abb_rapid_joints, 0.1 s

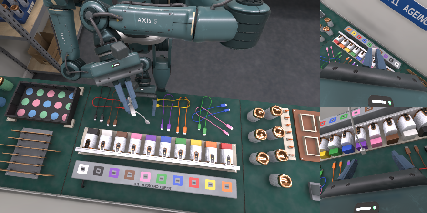R joints 41 2 -92 105 -12 -102 -91, 383 77 87, 79 1 -61, 0 -100 -1, 100. L joints 115 22 -91 115 68 -110 -70, 471 97 410, 70 34 -63, 44 -90 0, 11. Torso joints 425. Base. Camera 616 192 825, -34 -4 -94, -11 99 -1
T_ROB_R: MoveAbsJ [41.2,2.3,-91.6,104.8,-11.7,-102.0,-90.6], vmax, fine, tool0;
T_ROB_R: g_MoveTo 100.0;
T_ROB_L: MoveAbsJ [115.1,22.1,-91.2,114.5,67.9,-109.8,-69.7], vmax, fine, tool0;
T_ROB_L: g_MoveTo 10.8;
Set_torso [424.5];
Set_base [0.0,0.0,0.0];

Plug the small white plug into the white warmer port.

T_ROB_L: g_MoveTo 0.0;
Set_base [-0.1,0.0,0.0];
